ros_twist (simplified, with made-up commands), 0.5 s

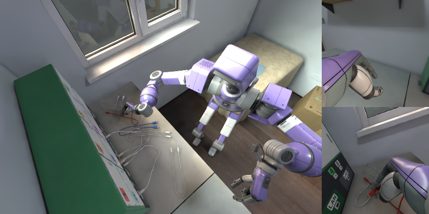R 481 -546 120, 62 -45 -64, -59 -81 0, 0, tips 2 38 122, 18 52 125, 7 45 63, -10 43 56. L 540 202 302, 43 -44 -79, -85 -50 -19, 13, tips 15 -27 124, 15 -67 125, 6 -44 74, -10 -40 66. Base. Camera 717 36 1006, -40 -37 -84, -59 81 -7

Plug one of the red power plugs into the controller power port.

right_twist: {linear: {x: 0.016, y: 0.199, z: 0.029}, angular: {x: 0.00, y: -0.01, z: 0.72}}
right_gripper: {position: 0.001}
right_thumb: {thumb_x: -0.003, thumb_y: -0.006, thumb_z: 0.005}
right_index: {index_x: -0.002, index_y: 0.009, index_z: 0.011}
right_middle: {middle_x: 0.000, middle_y: 0.000, middle_z: 0.000}
right_ring: {ring_x: 0.000, ring_y: 0.000, ring_z: 0.000}
left_twist: {linear: {x: 0.000, y: 0.000, z: 0.000}, angular: {x: 0.00, y: 0.00, z: 0.00}}
left_gripper: {position: 0.013}
left_thumb: {thumb_x: 0.000, thumb_y: 0.000, thumb_z: 0.000}
left_index: {index_x: 0.000, index_y: 0.000, index_z: 0.000}
left_middle: {middle_x: 0.000, middle_y: 0.000, middle_z: 0.000}
left_ring: {ring_x: 0.000, ring_y: 0.000, ring_z: 0.000}
cmd_vel: {linear: {x: 0.000, y: 0.000}, angular: {z: 0.000}}
